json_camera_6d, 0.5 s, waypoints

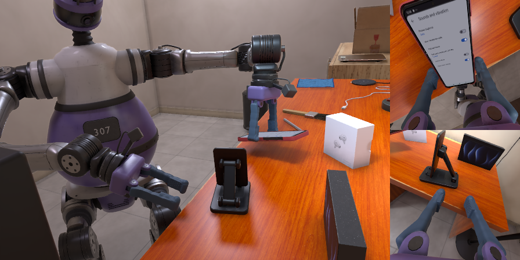R -38 125 589, 93 35 -10, -24 37 -90, 43. L 179 5 778, 3 97 24, -71 19 -68, 78. Camera 360, -9 -93 -36
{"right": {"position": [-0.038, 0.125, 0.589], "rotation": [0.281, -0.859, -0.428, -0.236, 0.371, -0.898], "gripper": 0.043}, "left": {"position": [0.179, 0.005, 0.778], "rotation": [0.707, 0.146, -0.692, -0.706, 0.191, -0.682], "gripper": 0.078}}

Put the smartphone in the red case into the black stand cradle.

{"right": {"position": [-0.038, 0.125, 0.589], "rotation": [0.281, -0.859, -0.428, -0.236, 0.370, -0.898], "gripper": 0.043}, "left": {"position": [0.138, 0.003, 0.716], "rotation": [0.389, -0.218, -0.895, -0.917, -0.003, -0.398], "gripper": 0.070}}
